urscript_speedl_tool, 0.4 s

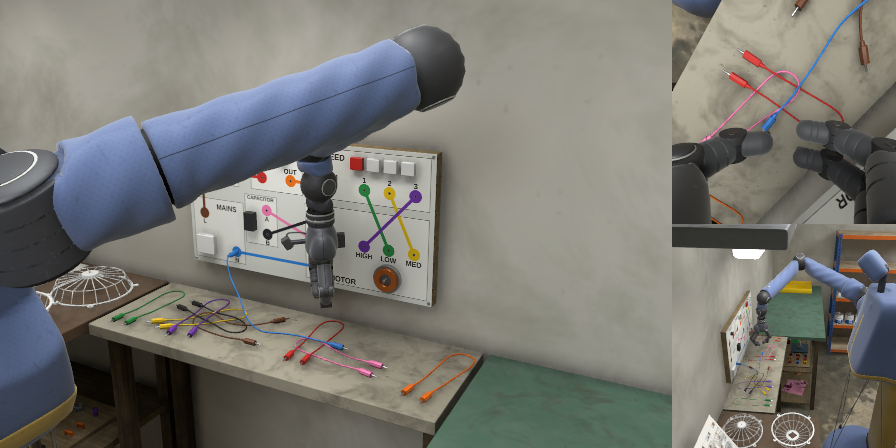R -30 596 1368, 3 100 4, -10 -4 99, 21, tips 0 -22 159, 15 21 160, -15 20 160. Base. Camera 1526, 0 29 96, 100 1 0

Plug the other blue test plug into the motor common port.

speedl(in_tool([-0.105, -0.070, 0.020, 0.08, 0.06, 0.37]), a=5)
rq_move(221)
set_thumb([0.000, 0.000, 0.000])
set_index([0.000, 0.000, 0.000])
set_middle([0.000, 0.000, 0.000])
set_base([0.000, 0.000, 0.000])
